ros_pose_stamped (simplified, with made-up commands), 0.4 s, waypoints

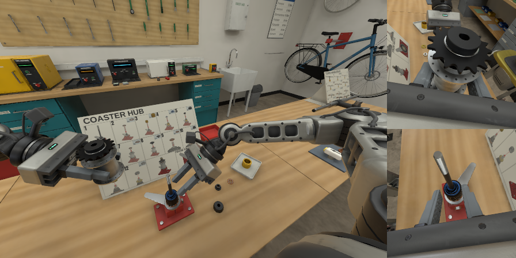R 337 -104 126, 2 76 -65, 100 -2 0, 34. L 390 43 235, -37 -85 -37, -92 40 0, 48. Base. Camera 119 -40 475, 74 -38 -56, -45 -89 0
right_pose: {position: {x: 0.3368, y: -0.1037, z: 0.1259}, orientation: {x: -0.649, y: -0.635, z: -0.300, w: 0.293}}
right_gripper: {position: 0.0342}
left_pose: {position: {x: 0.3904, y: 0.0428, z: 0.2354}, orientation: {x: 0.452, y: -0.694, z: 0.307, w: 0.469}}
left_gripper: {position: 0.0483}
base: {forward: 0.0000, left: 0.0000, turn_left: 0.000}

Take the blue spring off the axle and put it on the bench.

right_pose: {position: {x: 0.3366, y: -0.0812, z: 0.1122}, orientation: {x: -0.649, y: -0.635, z: -0.300, w: 0.293}}
right_gripper: {position: 0.0344}
left_pose: {position: {x: 0.3902, y: 0.0432, z: 0.2364}, orientation: {x: 0.452, y: -0.694, z: 0.308, w: 0.469}}
left_gripper: {position: 0.0382}
base: {forward: -0.0002, left: 0.0000, turn_left: 0.000}
